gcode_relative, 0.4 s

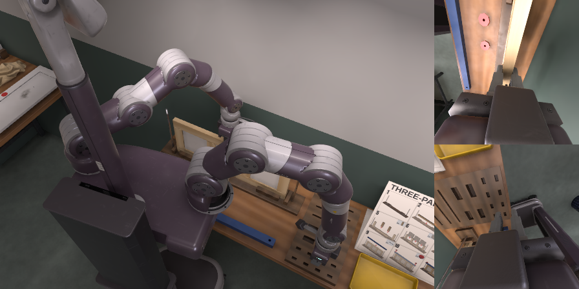R 100 -538 152, 0 0 -100, -99 17 0, 21. L 409 -134 220, -1 1 -100, 99 -17 -1, 19. Base. Camera -400 -393 1276, 58 22 -78, 34 -94 -2

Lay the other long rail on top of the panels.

T1 G91 G1 X-0.3 Y0.0 Z0.1
T2 G91 G1 X-0.9 Y-0.1 Z-4.9 A0.0 B0.0 C0.0 S0.0
